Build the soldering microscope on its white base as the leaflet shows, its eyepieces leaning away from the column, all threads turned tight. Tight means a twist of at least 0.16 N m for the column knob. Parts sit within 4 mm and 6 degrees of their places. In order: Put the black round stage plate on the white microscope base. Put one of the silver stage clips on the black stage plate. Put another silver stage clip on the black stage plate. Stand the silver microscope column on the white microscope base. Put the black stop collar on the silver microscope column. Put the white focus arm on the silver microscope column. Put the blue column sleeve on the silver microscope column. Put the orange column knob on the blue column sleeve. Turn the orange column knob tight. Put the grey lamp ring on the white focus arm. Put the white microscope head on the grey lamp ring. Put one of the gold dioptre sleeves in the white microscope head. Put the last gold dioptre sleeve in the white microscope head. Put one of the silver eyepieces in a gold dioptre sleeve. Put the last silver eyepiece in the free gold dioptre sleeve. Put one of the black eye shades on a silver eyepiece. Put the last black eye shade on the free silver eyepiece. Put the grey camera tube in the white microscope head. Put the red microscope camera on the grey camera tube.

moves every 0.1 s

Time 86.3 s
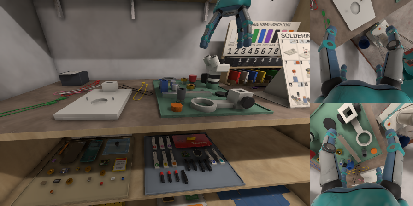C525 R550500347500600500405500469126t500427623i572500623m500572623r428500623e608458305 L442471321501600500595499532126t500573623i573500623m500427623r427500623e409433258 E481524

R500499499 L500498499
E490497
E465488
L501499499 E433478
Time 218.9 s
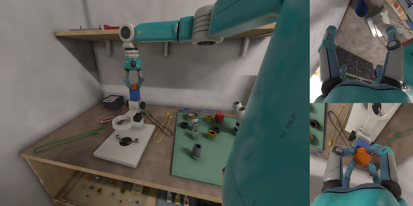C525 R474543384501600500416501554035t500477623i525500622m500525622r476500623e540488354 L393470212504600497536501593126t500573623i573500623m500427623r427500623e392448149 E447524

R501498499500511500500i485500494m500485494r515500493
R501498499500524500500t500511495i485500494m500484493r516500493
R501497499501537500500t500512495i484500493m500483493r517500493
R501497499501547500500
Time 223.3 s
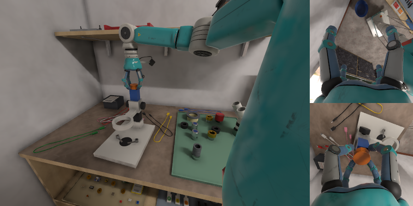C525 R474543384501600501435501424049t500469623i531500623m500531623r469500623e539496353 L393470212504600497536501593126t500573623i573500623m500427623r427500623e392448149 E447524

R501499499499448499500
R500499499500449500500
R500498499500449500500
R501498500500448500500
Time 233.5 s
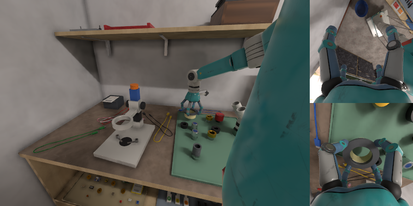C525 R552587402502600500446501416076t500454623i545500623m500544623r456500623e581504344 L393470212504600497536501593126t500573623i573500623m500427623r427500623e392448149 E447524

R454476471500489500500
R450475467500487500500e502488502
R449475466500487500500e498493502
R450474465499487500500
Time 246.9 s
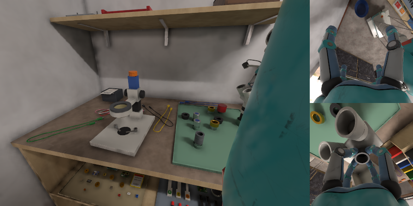C525 R614544368501600501597500477027t500481622i521500623m500521623r481500622e603442315 L393469212504600497536501593126t500573623i573500623m500427623r427500623e392448149 E447524

R481478495500494500500
R468485493500491500500
R453486490499487501500
R444484488499484501500
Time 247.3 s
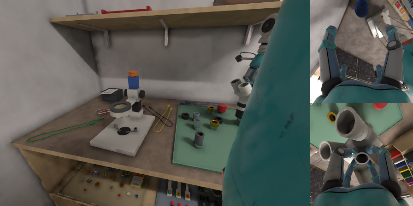C525 R600538365501600500600499490027t500481622i521500623m500521623r481500622e602436311 L393469212504600497536501593126t500573623i573500623m500427623r427500623e392448148 E447524

R440483488499483501500
R440483488499483501500e497495498
R440482490500482501500
R440481491500482502500
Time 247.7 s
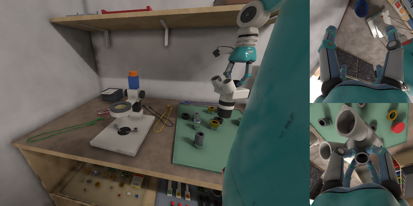C525 R574532361501600499599499517027t500481622i521500623m500521623r481500622e599433310 L393469212504600497536501593126t500573623i573500623m500427623r427500623e392448148 E447524

R439481492499482502500
R439481494499482501500i464501473m501463473r533501477
R439480496499481501500
R440480497499481502500i463501473m501463473r533501477
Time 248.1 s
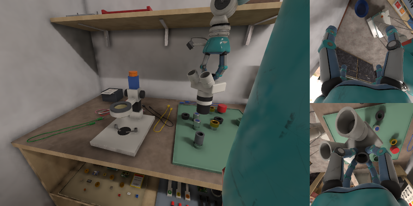C525 R551526359501600499592500540027t500481622i521500623m500521623r481500622e597437319 L393469212504600497536501593126t500573623i573500623m500427623r427500623e392448148 E447524

R440479497500481502500i463501472m501463473r533501477
R439480498500481502500i463501472m501463473r533501477
R439481498499481502500i463501473m501463474r533501478
R439483498499482502500i463501473m501463474r532501478
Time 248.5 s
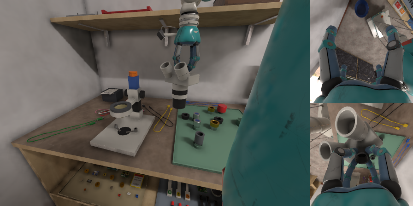C525 R522518358500600497575502567027t500481622i521500623m500521623r481500622e590455337 L393469212504600498536501593126t500573623i573500623m500427623r427500623e392448148 E447524

R438485498500482501500i463501472m501463473r533502477e451553543
R438486497500482501500i463502472m502463473r533502477
R438487496500482501500i463502472m502463473r532502477
R439490495499482502500i463502472m502463473r532502477
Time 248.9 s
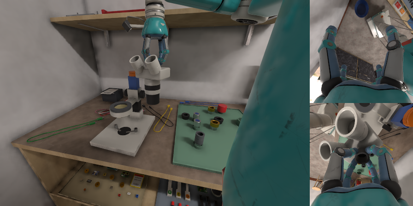C525 R495514357500600497554503584027t500481622i521500623m500521623r481500622e566474352 L393469212504600498536501593126t500573623i573500623m500427623r427500623e393448148 E447524

R442492495499483502500i463502472m502463473r532502477e441509509 Le500500500
R448494496500485502500i463502472m502463473r532502477e447501503
R457494497500488502500i463502472m502463473r532502477e458498500 Le500500500
R468497497500491501500i463502472m502463473r532502477e469497498
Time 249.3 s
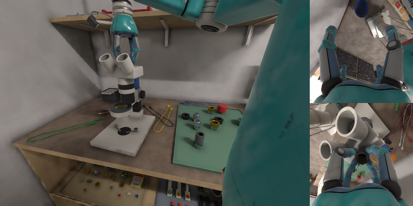C525 R472513356500600496534504594027t500481622i521500623m500521623r481500622e542477355 L393470212504600497536501593126t500573623i573500623m500427623r427500623e393448148 E447524

R481501498500494501500i463502472m502463473r532502477e482495498
R491504499500497501500i463502472m502463473r532502477e494497499
R498501499i463502472m502463473r532502477e498500500
Ri463502472m502463473r532502477e501499500 Le499503501
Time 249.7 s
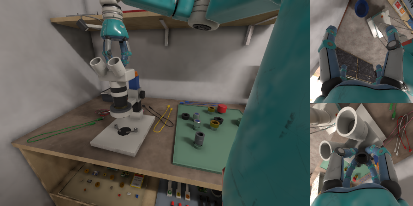C525 R466516356500600496529504596027t500481622i521500623m500521623r481500622e537477354 L393470212504600497536501593126t500573623i573500623m500427623r427500623e393448148 E447524

Ri463502472m502463473r532502478
Ri463502472m502463473r532502478
R501495499i463502472m502463474r532502478
R501498497501500501500i463502472m502463474r532502478
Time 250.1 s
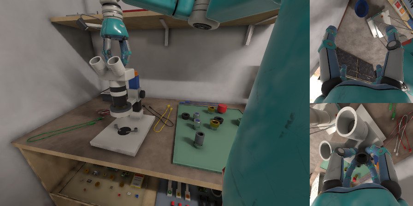C525 R466515356499600496529504596027t500481622i521500623m500521623r481500622e537476354 L393469212504600497536501593126t500573623i573500623m500427623r427500623e392448149 E447524

R501499496503500501500i463502472m502463474r532502478
R501499497502500501500i463502472m502463473r532503478
R501500499i463502472m502463473r532503478
R501501499i463502472m503463474r532503479
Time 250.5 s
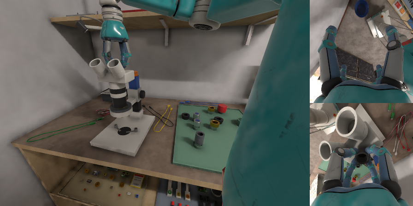C525 R466517355498600499529501596027t500481622i521500623m500521623r481500622e538477354 L393470212504600497536501593126t500573623i573500623m500427623r427500623e392449149 E447524

R501501499t501523486i463502472m503463474r532503479
R501500499i463502472m503463474r532503479
R501499498i463502472m503463474r532503479
Ri463502471m503463473r532503478
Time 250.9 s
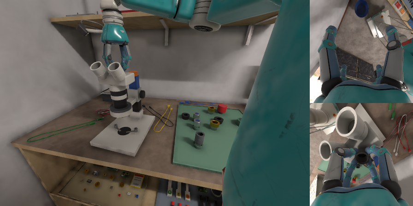C525 R466519355498600499529501596027t500481622i521500623m500521623r481500622e538477354 L393470212504600497536501593126t500573623i573500623m500427623r427500623e392449149 E447524

R501496499i463503471m503463473r532503478
R501496499i463503471m503463473r532503478
Ri463503471m503463473r532503478
Rt501523486i463503471m503463473r532503478
Rt501523486i463503471m503463473r532503478
R502495498t501523486i463503471m503463473r532503478
Rt501523486i463503471m503463473r532503478
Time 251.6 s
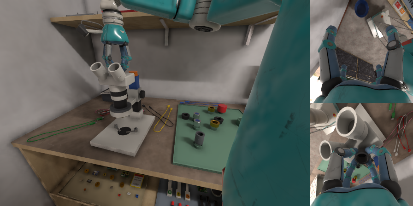C525 R466519355498600499529501596027t500481622i521500623m500521623r481500622e538478354 L393470212504600497536501593126t500573623i573500623m500427623r427500623e392449149 E447524

Rt501523486i463503471m503463473r531503478
Rt501523486i463503471m503463473r531503479
Rt501523486i463503471m503463473r531503479
Rt501523486i463503471m503463473r531503479
R501500499t501523486i463503471m503463473r531503479
R501507499t501523486i463503471m503463473r531503479
R502512499i463503471m503463473r531503479
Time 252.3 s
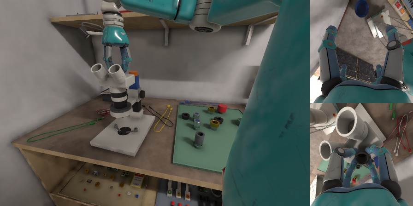C525 R466521355498600499529501596027t500481622i521500623m500521623r481500622e538478354 L393470212504600497536501593126t500573623i573500623m500427623r427500623e392449149 E447524

R502511499i463503471m503463473r531503479
R501508499i463503471m503463473r531503479
R500508499500500500500t501521488i465502475m502466477r529502482
R501504499t500510495i482502491m502482492r514502493
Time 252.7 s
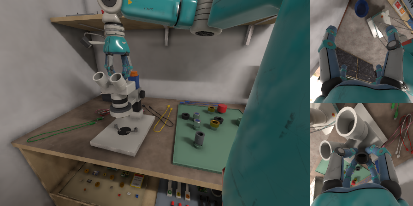C525 R466527356499600499529501596027t500481622i521500623m500521623r481500622e539481354 L393470212504600497536501593126t500573623i573500623m500427623r427500623e392449149 E447524

Rt500499500i500500501m500500501r500500501
Rt500498500i501500500m500501500r498500500
Rt500497500i502500500m500502500r497500500
Rt500497500i503500499m500503499r497500499
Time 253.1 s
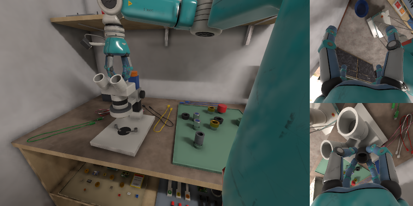C525 R466527356498600499529501596033t500478622i524500624m500525624r479500623e539481355 L393470212504600498536501593126t500573623i573500623m500427623r427500623e392449149 E447524

R501499499t500495500i504500499m500504499r494500500
Rt500496500i504500499m500504499
Rt500496501i502500500m500502500
Rr498500500
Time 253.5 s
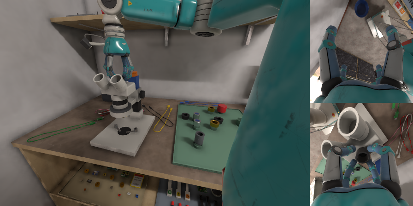C525 R466527356498600499529501596041t500474622i528500623m500528623r474500623e539481355 L393470212504600497536501593126t500573623i573500623m500427623r427500623e392449149 E447524

hold
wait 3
R500499500
hold
hold
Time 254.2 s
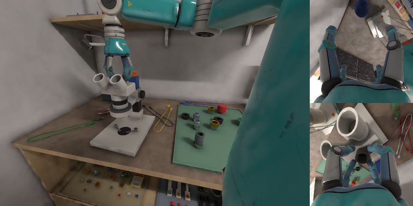C525 R466527356499600499529501596043t500472623i528500623m500528623r472500623e539481355 L393470212504600497536501593126t500573623i573500623m500427623r427500623e392449149 E447524

R501487499
R501475499t500496500i504500500m500503500r496500501
R503472500
R507476502i503500500m500503500
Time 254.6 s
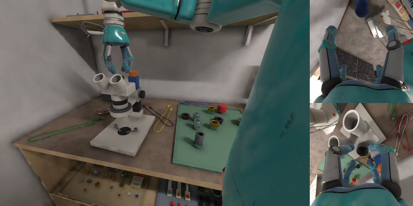C525 R466520356498600499529501596048t500469623i530500623m500530623r470500623e538478355 L393470212504600498536501593126t500573623i573500623m500427623r427500623e392449149 E447524

R517485506500502500500r498500500
R529494510500503500500
R542505516500504500500
R551513519500505500500
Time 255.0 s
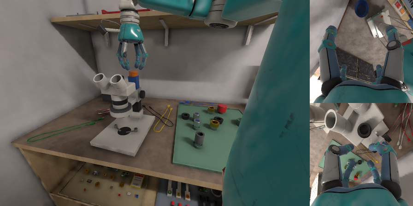C525 R481518361498600499533501594050t500468623i531500623m500531623r468500623e550475355 L393470212504600498536501593126t500573623i573500623m500427623r427500623e392449149 E447524

R554520520500505500500
R553523520500504499500
R553526520500503499500
R552527520500504500500
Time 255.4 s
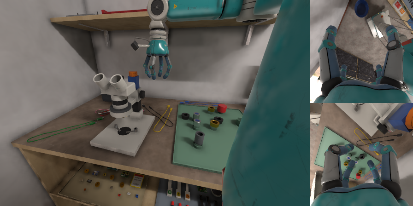C525 R504529370499600500539501592050t500468623i531500623m500532623r468500623e571473351 L393470212504600497536501593126t500573623i573500623m500427623r427500623e392449149 E447524

R552528520500504500500
R552528520500504499500
R551528520500505499500
R551528520500505500500
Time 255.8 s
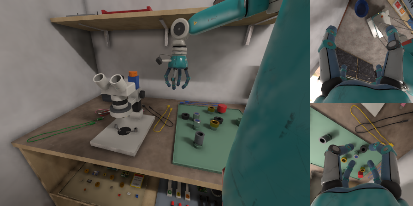C525 R526542379500600499545501589050t500468623i532500623m500532623r468500623e585467344 L393470212504600498536501593126t500573623i573500623m500427623r427500623e392449149 E447524

R552528520501504500500
R552528519501504500500
R552528519500504499500
R552527520500504499500
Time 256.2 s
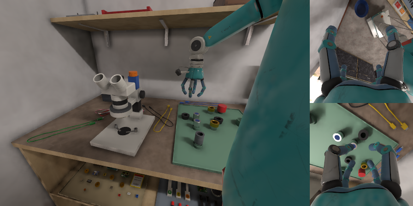C525 R549554388500600500550500586050t500468623i532500623m500532623r468500623e590464341 L393469212504600498536501593126t500573623i573500623m500427623r427500623e392449149 E447524

R552528521500504500500
R552528520501504500500
R550526519501504500500
R547524518501504499500
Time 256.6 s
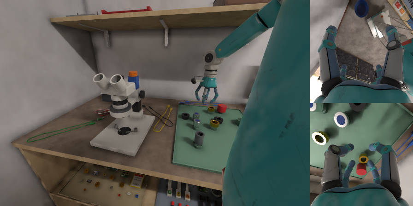C525 R571566396500600500555500583050t500468623i532500623m500532623r468500623e591469341 L393469212504600498536501593126t500573623i573500623m500427623r427500623e392449149 E447524

R540521515500504499500
R531517512500504500500e497517504
R520514508
R509512504
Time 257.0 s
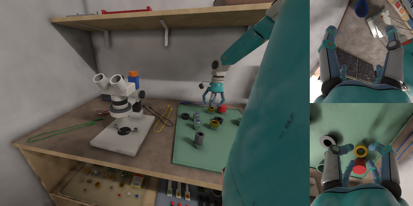C525 R582574401500600500559500581050t500468623i532500623m500532623r468500623e590477343 L393470212504600498536501593126t500573623i573500623m500427623r427500623e392449149 E447524

R504508500
hold
hold
hold
R500505500
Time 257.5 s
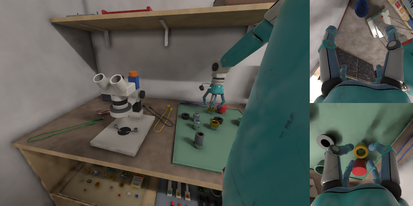C525 R583576401500600500559499581050t500468623i532500623m500532623r468500623e590479343 L393470212504600498536501593126t500573623i573500623m500427623r427500623e392449149 E447524

R501511499500501499500
R501512499
R500509499t500505500i495500500m500496500r505500500
R500504499t500506500m500495500
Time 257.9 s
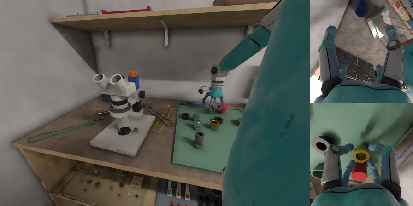C525 R583581401501600500559499580049t500469623i531500623m500531623r469500623e589483343 L393470212504600498536501593126t500573623i573500623m500427623r427500623e392449149 E447524

Rt500506500i495500500m500495500r506500500
R501499500t500506500i494500500m500495500r506500500
Rt500506500i495500500m500495500r506500500
Rt500501500i494500500m500495500r506500500
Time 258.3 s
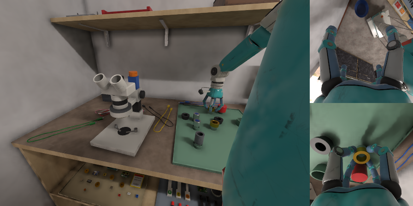C525 R583581401501600500559499580036t500476624i525500624m500525623r475500624e589483344 L393470212504600498536501593126t500573623i573500623m500427623r427500623e392449149 E447524

Rt500502499i497500499m500498499r503500499
Rt500508497i490500496m500491497r510500496
Rt500513494i483500492m500484493r517500492
Rt500515493i479500490m500480491r521500490
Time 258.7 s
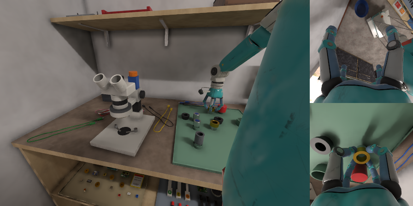C525 R583581400501600500559499580033t500477623i523500623m500524623r477500623e589483343 L393470212504600497536501593126t500573623i573500623m500427623r427500623e392449149 E447524

R500497500
R500487499
R498477498
R491475494502499500500
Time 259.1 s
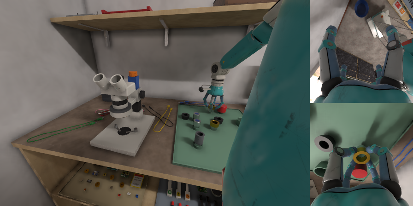C525 R582576400501600500560499580033t500478623i523500623m500524623r477500623e590479343 L393470212504600497536501593126t500573623i573500623m500427623r427500623e392449149 E447524

R482477488504499499500
R470475480505499498500
R459472474507499498500
R454469471507499498500
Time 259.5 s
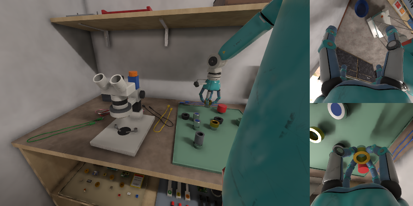C525 R570566393504600509558491581032t500478623i523500623m500524623r477500623e592465339 L393470212504600497536501593126t500573623i573500623m500427623r427500623e392449149 E447524

R452467469506499499500
R453466470505500499500
R453466470505500498500
R453466470505499498500
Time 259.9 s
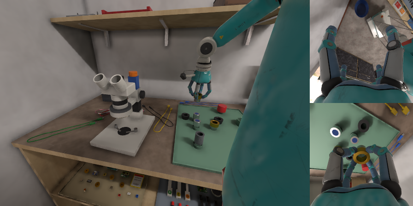C525 R549552381507598518557482580032t500478623i523500623m500524623r477500623e592456336 L393470212504600497536501593126t500573623i573500623m500427623r427500623e392449149 E447524

R453466470506499498500
R453466470506500498500
R454466471506499498500
R454466471507499498500
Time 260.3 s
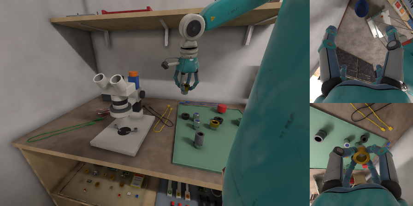C525 R529537368509596527555472579032t500478623i523500623m500524623r477500623e590459339 L393470212504600497536501593126t500573623i573500623m500427623r427500623e392449149 E447524

R454466471507499498500
R454466471507499498500e459531527
R454466471507499498500
R453466470506499498500e435517522
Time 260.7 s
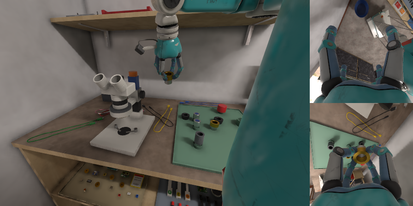C525 R511525357511593536553464577032t500478623i523500623m500524623r477500623e573472350 L393470212504600498536501593126t500573623i573500623m500427623r427500623e392449149 E447524

R453468469505500497500e430499516
R451470469506500497500e427483508
R450473469507499498500e427472498
R451481469507499498500e430467489
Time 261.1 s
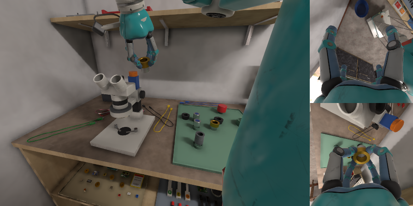C525 R487511343514588546551454573032t500478623i523500623m500524623r477500623e542467354 L393470212504600497536501593126t500573623i573500623m500427623r427500623e392449149 E447524

R452490469508499497500e433467482
R460501474507499498500e443474478
R470510480506499499500e457483480
R483514490504499499500e474489486
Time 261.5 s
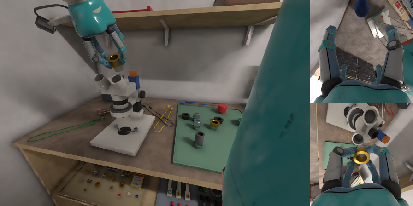C525 R469511332517582555548444568032t500478623i523500623m500524623r477500623e518456346 L393470212504600497536501593126t500573623i573500623m500427623r427500623e392449149 E447524

R493513499e488493492
R498507501e497496497
R500501500
hold
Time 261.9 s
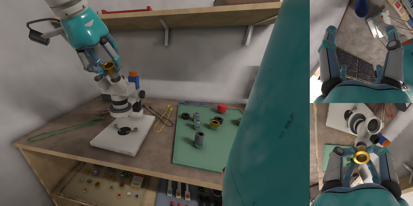C525 R467514332517581556547443567032t500478623i523500623m500524623r477500623e514453343 L393469212504600497536501593126t500573623i573500623m500427623r427500623e392449149 E447524

hold
R501500500501500500500
R500502500502500499500e495498497
R500504499503500499500e493496495
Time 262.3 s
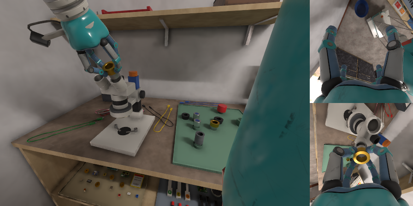C525 R467515332518580557547442567032t500478623i523500623m500524623r477500623e513453343 L393470212504600497536501593126t500573623i573500623m500427623r427500623e392449149 E447524

R500503499503500499500e494495495
R501503500e496496496
R501503502e498495497
R501503503e500495498
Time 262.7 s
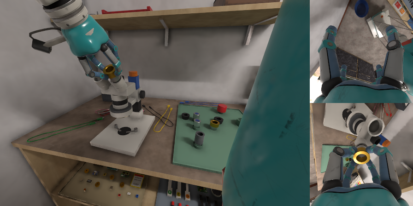C525 R467517332519578559546440565032t500478623i523500623m500524623r477500623e512451341 L393470212504600497536501593126t500573623i573500623m500427623r427500623e392448149 E447524

R502502502e500495498
R502502502e501497499
R502502502
R502503503
